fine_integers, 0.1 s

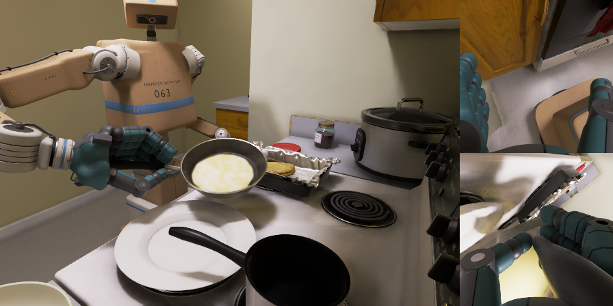R 469 -408 1041, 43 84 -33, -58 53 61, 9, tips 0 -19 178, 43 15 183, 14 15 183, -14 15 183, -43 15 183. L 273 255 676, 59 -35 -73, -40 -91 11, 156, tips 0 97 180, 43 -93 183, 14 -93 183, -14 -93 183, -43 -93 183. Camera 923 -799 1288, -52 78 -34, 83 56 1
46945,-40822,104079,-4124,20584,11776,875,0,-1912,17822,4273,1542,18267,1424,1549,18269,-1424,1543,18267,-4273,1537,18265,27324,25479,67640,26665,-4995,10033,15640,0,9662,18023,4273,-9339,18342,1425,-9339,18342,-1424,-9339,18342,-4273,-9339,18342

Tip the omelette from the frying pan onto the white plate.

43976,-43827,103603,-3439,20055,13155,0,0,-74,16994,4273,701,17893,1424,662,17898,-1424,664,17899,-4273,674,17892,27331,25476,67634,26670,-4992,10037,15640,0,9663,18022,4273,-9340,18342,1425,-9340,18342,-1424,-9340,18342,-4273,-9340,18342
